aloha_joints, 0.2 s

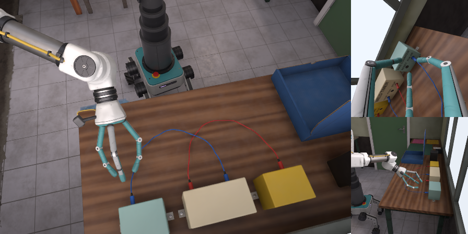R joints 108 65 -115 113 -148 55 83, 700 -339 124, 81 -14 -57, -56 10 -82, 49, tips 0 -31 199, 27 16 199, -27 15 199. Torso joints 274. Base. Camera 887 -261 781, -40 17 -90, 39 92 0
[1.892, 1.129, -1.999, 1.969, -2.575, 0.965, 1.450, 0.28, 0.000, -0.031, 0.199, 0.027, 0.016, 0.199, -0.027, 0.015, 0.199, 0.274, 0.000, 0.000, 0.000]

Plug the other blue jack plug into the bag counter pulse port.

[1.914, 1.159, -1.989, 2.023, -2.556, 1.000, 1.433, 0.28, 0.000, -0.030, 0.199, 0.027, 0.016, 0.199, -0.027, 0.016, 0.199, 0.274, 0.000, 0.000, 0.000]
